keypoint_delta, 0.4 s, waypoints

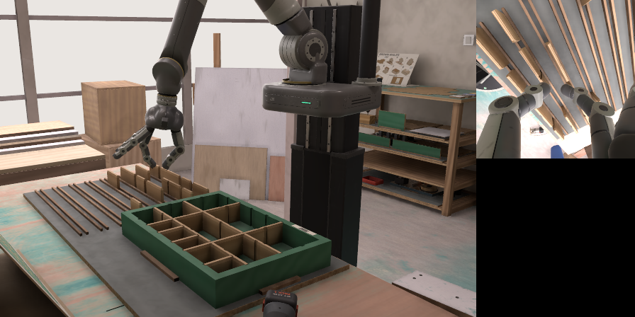R -238 378 1447, -15 99 -2, -98 -15 -9, 17, tips 0 -21 176, 30 124 158, 0 19 178, -30 125 157. Base. Camera 502, 0 25 97, 100 0 0

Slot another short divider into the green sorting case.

R455500666511501506512503473t500500500i500500500m500500500r500500500 B500500500
